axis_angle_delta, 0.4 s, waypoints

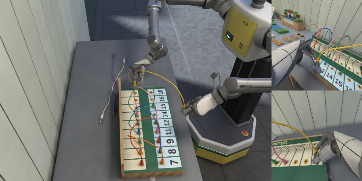R 745 -9 111, 38 60 -71, 84 -54 0, 1, tips 18 38 122, 19 63 124, 7 48 70, -11 45 63. L 626 299 182, 37 -60 -71, -85 -52 0, 2, tips 18 -38 122, 19 -63 124, 7 -48 69, -11 -46 61. Base. Camera 1118 920 1056, -27 -66 -71, -93 37 0

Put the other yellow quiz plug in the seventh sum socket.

right position: 2.2 6.9 -0.6; rotation: -0.14 -0.90 -0.42 0.2; gripper: 0.0; thumb: 0.0 1.0 -0.3; index: 0.1 -0.9 -0.4; middle: 0.0 0.1 -0.2; ring: 0.0 0.1 -0.1
left position: 2.5 -0.4 -6.7; rotation: 0.48 -0.02 0.88 0.2; gripper: 0.0; thumb: 0.1 -0.9 -0.4; index: 0.1 0.8 -0.3; ring: 0.0 0.0 0.0
base: -0.1 0.0 0.0
